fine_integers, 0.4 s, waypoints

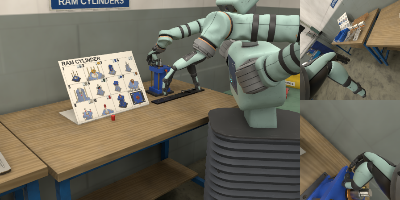R 485 -491 155, 0 1 -100, 68 -74 0, 11, tips 14 23 90, 14 57 91, 6 37 62. L 328 435 309, 0 0 -100, -94 -35 0, 81, tips 13 10 103, 18 -89 104, 3 -90 105. Base. Camera 346 1295 576, 8 -94 -33, -100 -9 1
48468,-49116,15547,-29232,-11366,-11,1129,1390,2268,9049,1429,5651,9150,568,3662,6175,32805,43549,30873,-25760,17927,-5,8060,1270,1032,10331,1781,-8904,10426,343,-8953,10525,0,0,0

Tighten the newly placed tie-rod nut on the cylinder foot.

48509,-49076,15554,-30197,-8685,32,1102,1420,2266,9039,1408,5719,9151,569,3675,6106,32854,43617,30831,-25774,17939,0,8060,1269,1032,10331,1783,-8904,10426,343,-8953,10525,8,3,1
